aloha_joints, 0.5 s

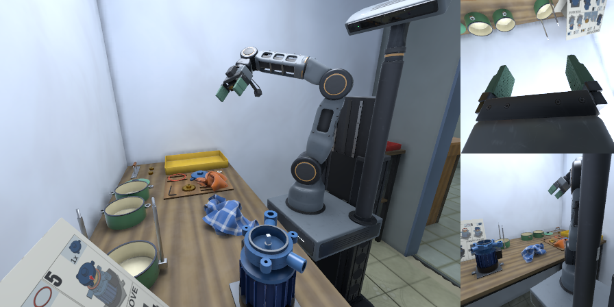R joints 53 -18 97 48 93 121, 337 -136 429, 65 37 -67, -30 93 23, 94. Torso joints 377. Base. Camera 623 596 445, -35 -89 -30, -93 37 -2
[0.927, -0.321, 1.684, 0.835, 1.618, 2.114, 1.00, 0.377, 0.000, 0.000, 0.000]

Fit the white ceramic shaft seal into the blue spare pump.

[0.924, -0.323, 1.685, 0.834, 1.616, 2.117, 1.00, 0.377, 0.018, -0.001, -0.127]
